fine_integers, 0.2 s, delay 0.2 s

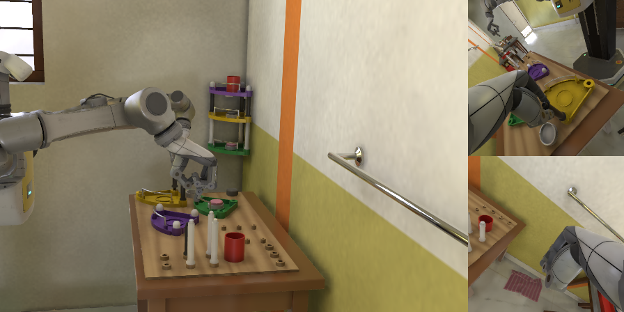R 551 -499 280, 0 0 -100, 100 0 0, 0, tips 22 48 87, 19 51 134, 6 47 80, -11 43 72. L 601 410 125, 0 -2 -100, 26 97 -2, 4, tips 16 -36 133, 17 -63 135, 7 -48 68, -11 -46 60. Base. Camera 364 -1765 663, 20 95 -22, 98 -20 3
55065,-49902,28043,22233,22192,101,0,2248,4754,8664,1897,5136,13445,648,4710,8041,-1098,4341,7167,60059,40995,12512,-4103,-31140,296,352,1625,-3622,13345,1698,-6342,13511,685,-4845,6779,-1075,-4639,5987,0,0,0

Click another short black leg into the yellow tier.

55058,-49887,28055,22237,22193,108,0,2261,4759,8693,1835,5207,13423,626,4690,7983,-1098,4313,7208,60064,41055,11953,-4130,-31153,313,0,1925,-6623,12048,2315,-3438,12111,678,-4792,6812,-1072,-4627,6017,-2,4,-1
